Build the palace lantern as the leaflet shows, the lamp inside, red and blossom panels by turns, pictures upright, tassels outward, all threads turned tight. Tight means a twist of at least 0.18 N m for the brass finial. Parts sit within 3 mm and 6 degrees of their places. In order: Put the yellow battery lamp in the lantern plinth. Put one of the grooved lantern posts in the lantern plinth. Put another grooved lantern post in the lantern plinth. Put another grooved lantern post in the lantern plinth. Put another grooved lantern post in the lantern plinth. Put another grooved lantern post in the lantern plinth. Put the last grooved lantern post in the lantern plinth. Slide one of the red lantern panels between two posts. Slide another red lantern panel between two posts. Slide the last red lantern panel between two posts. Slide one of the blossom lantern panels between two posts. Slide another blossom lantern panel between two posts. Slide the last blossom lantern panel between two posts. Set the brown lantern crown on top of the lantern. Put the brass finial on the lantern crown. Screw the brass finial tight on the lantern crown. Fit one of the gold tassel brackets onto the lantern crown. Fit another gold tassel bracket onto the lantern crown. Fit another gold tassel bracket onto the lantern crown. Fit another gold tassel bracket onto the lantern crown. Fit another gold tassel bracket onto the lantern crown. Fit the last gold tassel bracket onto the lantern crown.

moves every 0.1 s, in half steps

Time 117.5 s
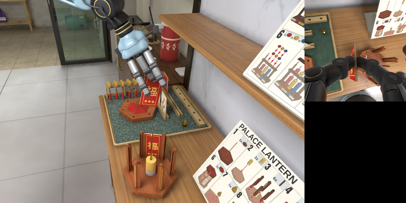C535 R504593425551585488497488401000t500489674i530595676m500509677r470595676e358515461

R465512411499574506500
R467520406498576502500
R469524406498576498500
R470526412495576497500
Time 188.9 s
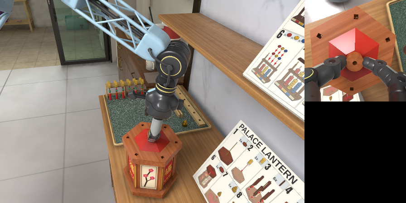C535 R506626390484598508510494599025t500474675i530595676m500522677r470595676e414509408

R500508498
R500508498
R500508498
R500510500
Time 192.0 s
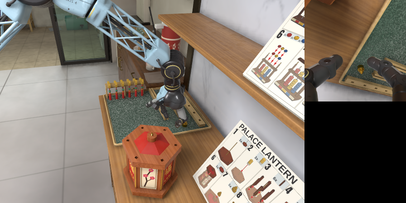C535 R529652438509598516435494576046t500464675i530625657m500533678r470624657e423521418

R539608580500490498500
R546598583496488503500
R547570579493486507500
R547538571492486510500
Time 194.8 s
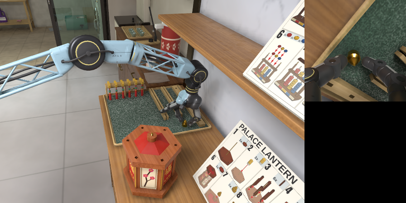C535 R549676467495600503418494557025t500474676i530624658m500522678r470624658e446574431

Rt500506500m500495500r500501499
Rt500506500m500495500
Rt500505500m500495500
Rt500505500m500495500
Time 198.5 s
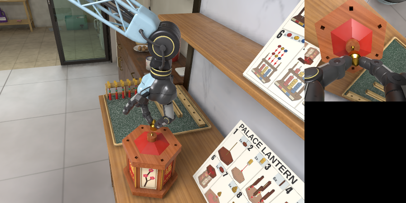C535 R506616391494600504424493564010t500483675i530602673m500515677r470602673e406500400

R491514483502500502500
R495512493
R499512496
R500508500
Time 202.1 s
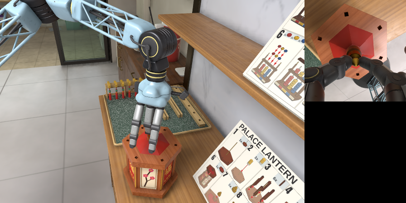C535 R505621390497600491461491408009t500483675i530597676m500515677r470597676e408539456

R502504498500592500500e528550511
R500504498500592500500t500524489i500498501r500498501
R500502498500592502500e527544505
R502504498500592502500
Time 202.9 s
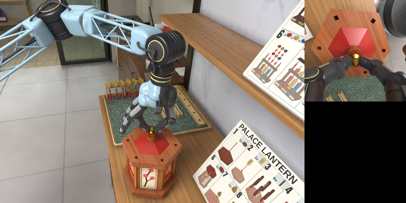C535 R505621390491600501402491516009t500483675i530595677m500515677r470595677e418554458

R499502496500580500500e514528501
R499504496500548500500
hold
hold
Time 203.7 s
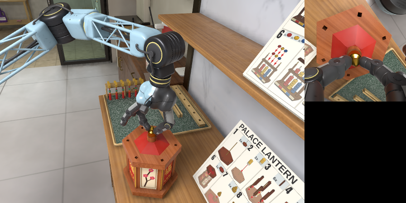C535 R505621390492600504412492548013t500482675i530595677m500517678r470595677e419558459

Rt500499500
R500504498500498502500t500499500
R500502498500488502500t500498500m500501500
R500502500500472500500t500494500i500505497m500505499r500505497
R500502502500446500500t500488501i500517491m500510500r500517491e492488501
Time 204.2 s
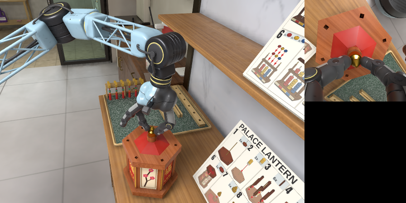C535 R505621389492600503408491539017t500479675i530596676m500519678r470596676e419557458

R501502504500422500500t500485501i500520488m500513500r500520488
R502500502500410500500t500489501i500516490m500507501r500516490e487476498
R500498502500408500500t500497500i500513490r500513490
R501500504500410500500t500501500i500510492r500510492e480472502
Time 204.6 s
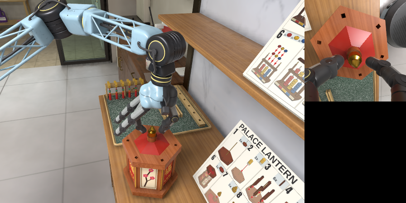C535 R505621390491600498403491480040t500467676i530617663m500530678r470617663e417552458

R501498504500410500500i500507494m500499500r500507494
R499500504500408500500e476466500
R497498505500408500500
R497500505500410498500i500501499r500501499e471462497
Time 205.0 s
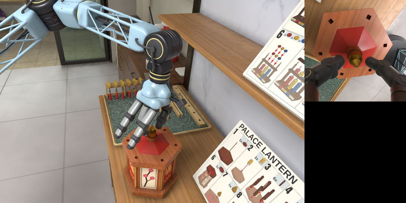C535 R505621390494600493436491423038t500468676i530624658m500529678r470624658e412544457

R496500503500410498500
R496502503500410500500e472456491
R496500503500410500500
R498500502500410498500e472450483
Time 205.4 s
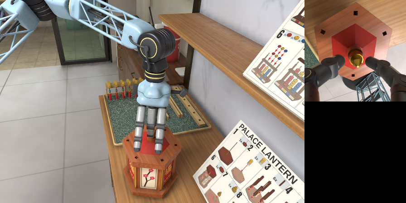C535 R505622391500600491497491400038t500468676i530625657m500529678r470625657e406535455

R496500501500410498500
R494500501498410498500
R496500501498408500500e475446464
R496500501498408500500
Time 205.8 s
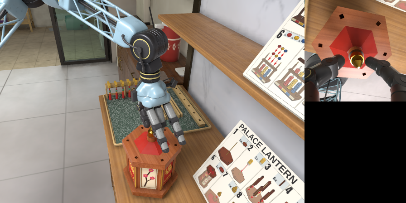C535 R504622391506600492559490420038t500468676i530625657m500529678r470625657e401523448

R496502501500410500500e483448452
R495500497500410500500
R497500496498410500500
R500500500498410500500e493456442
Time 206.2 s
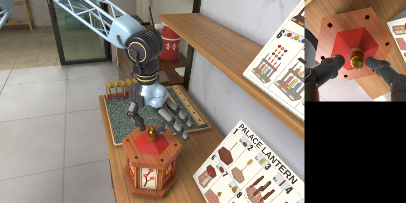C535 R504622391509599497596490474038t500468676i530625657m500529678r470625657e398512437

R498502498500410500500
R497502496500410500500e499464441
R497500496498410500500
R500500498498408500500
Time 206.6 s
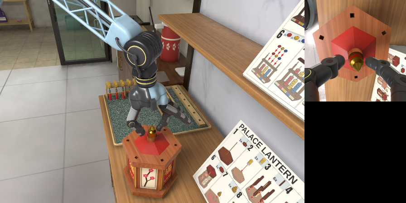C535 R504623391510600502592491538038t500468676i530625657m500529678r470625657e398505425

R502500498500408500500e509480448
R501500496500408500500
R500502500498408502500
R502502500498406502500
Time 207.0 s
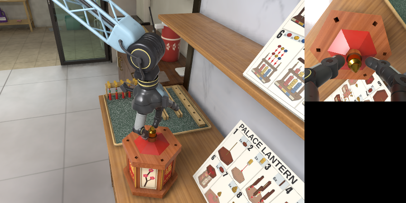C535 R504623390506600506547492588038t500468676i530625657m500529678r470625657e400501414

R504500497498406500500e514496463
R504500497498404500500
R502500500498402500500
R504500499498402502500
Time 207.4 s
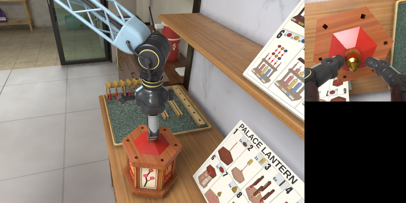C535 R504623390501600506479494598038t500468676i530625657m500529678r470625657e403500406

R502500500496402503500e514504477
R502500502496408503500
R502500502498442502500
hold
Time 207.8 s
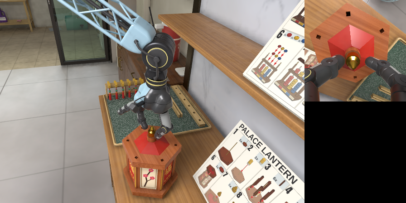C535 R505623390496600503427495568038t500468676i530625657m500529678r470625657e406501401

hold
hold
hold
Rt500501500m500498500
Rt500505500m500495500
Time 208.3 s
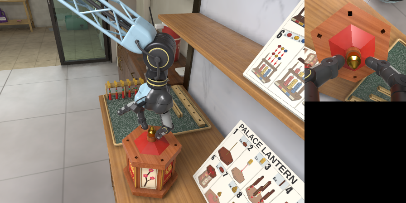C535 R505623390496600503426495568037t500469676i530625657m500529678r470625657e406501401

Rt500508500m500495500
Rt500505500m500495500
Rt500501500m500495500
R498500500t500501500m500498500
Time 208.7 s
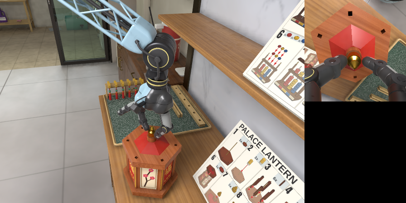C535 R505623390496600503427495568026t500473676i530625657m500523678r470625657e406501401

Rt500507498i500498502m500491497r500498502
Rt500517494i500493506m500478490r500493506
Rt500525490i500493506m500467483r500493506
Ri500492506m500469484r500492506
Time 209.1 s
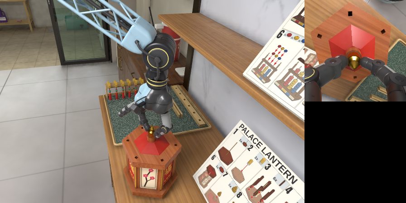C535 R505623390496600503427495568020t500475675i530619662m500518676r470619662e406501401

R498498500500506500500t500525490i500492506m500468484r500492506
R498498500500538500500i500492506r500492506
R498498500500576500500t500524490i500492505m500469485r500492505e494502525
R498500500500596500500i500492505r500492505
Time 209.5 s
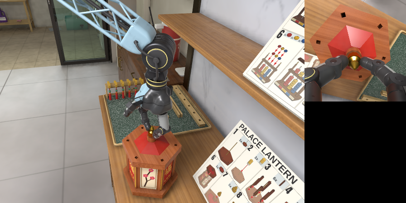C535 R505623390497600504447495585020t500476675i530610669m500518676r470610669e406501404

R498500502500600500500i500492505m500469485r500492505
R498498500500598500500t500523491i500492505m500470486r500492505e491506538
R496498501500598500500
R496500503498596500500t500522491
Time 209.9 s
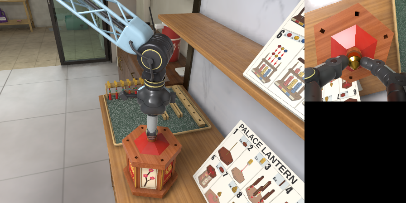C535 R505623390501600505515495599020t500476675i530600674m500519677r470600674e404502411

R496500503498596500500t500521491m500471486e492512544
R496500503500596500500
R496500501500596500500e493518548
R496500501500594500500
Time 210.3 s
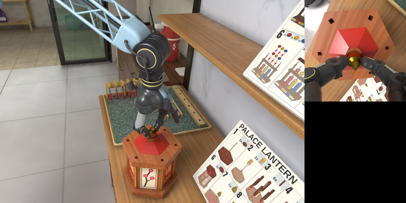C535 R505623390504600504574494567020t500476675i530599675m500519677r470599675e403505420

R496500503498594500500
R496500503500596500500e498528557
R496500503500596502500
R496500503500596502500m500469486
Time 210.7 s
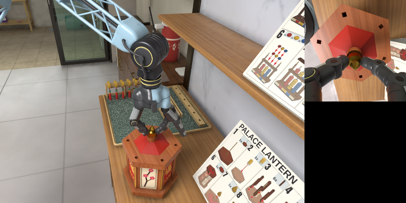C535 R505623390505600500600495505020t500477675i530599675m500519677r470599675e402511431

R496500503498594500500e503542558
R496500503498594500500
R496500503500596500500e508550555
R498500502500596502500
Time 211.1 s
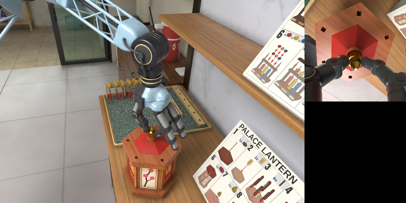C535 R505623390505600497580494441020t500477675i530599675m500520677r470599675e403519442

R498500502500594502500t500519492m500470486
R498500502500594500500e516552542
R498500502500592500500
R498500502500592502500e519552535
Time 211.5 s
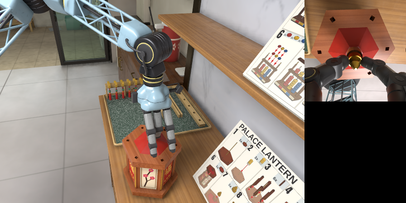C535 R505623390502600494525494403020t500477675i530599675m500520677r470599675e406530451

R498500500500592502500
R498500500500592500500e519548525
R498500500500590500500
R498500500500590500500e517546517
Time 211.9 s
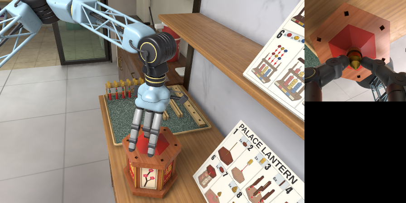C535 R505623390498600495460494408020t500477675i530599675m500520677r470599675e410540456

R498500500500590500500
R498500500500590500500e519542513
R498500500502590500500
R498500500500590500500e518538509
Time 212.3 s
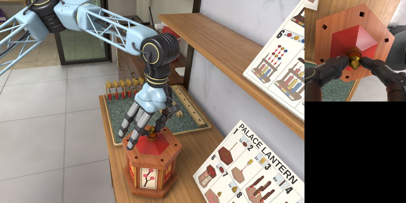C535 R505624390495600497413494452020t500476675i530599675m500519677r470599675e413548459

R498500500500590500500t500521492m500469485
R498500500500590500500e516536507
R498500500502590500500
R500500500500590500500m500471486e513532506
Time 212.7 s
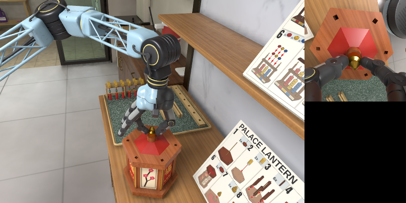C535 R505624390495600500401495515020t500476675i530599675m500519677r470599675e416555461

R500500500500568500500
R498500500500532500500
hold
Rt500520492m500472487
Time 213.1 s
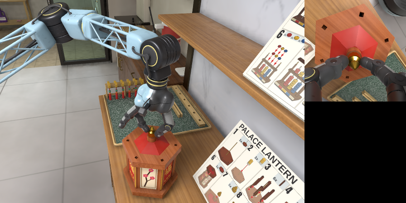C535 R505624390495600502411495545020t500476675i530599675m500519677r470599675e417558461

Rt500519493m500473488
R500500500500502500500t500509497m500487495
R500500500500508500500t500499500m500499500
R500500500500508500500m500501500
